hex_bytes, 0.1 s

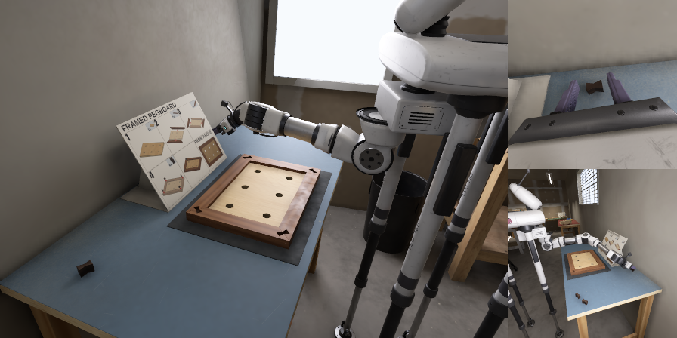R -179 562 1370, -80 57 19, 23 0 97, 52. Base. Camera 1407, 2 48 88, 100 -3 0

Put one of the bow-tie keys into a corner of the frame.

7DD80182A800800800862800800800
